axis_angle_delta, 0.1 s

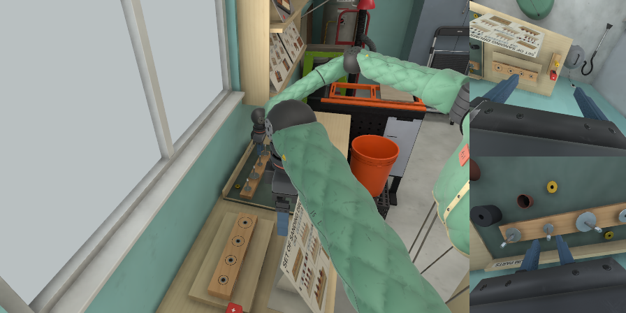R 844 -509 134, 0 0 -100, 5 100 0, 32. L 619 316 584, 0 0 -100, 0 100 0, 110. Base. Camera 581 770 1058, 25 -77 -59, -96 -26 -6

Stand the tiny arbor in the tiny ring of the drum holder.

right position: 0.0 0.1 -0.7
left position: 0.0 0.0 0.0
base: 0.0 0.0 0.0
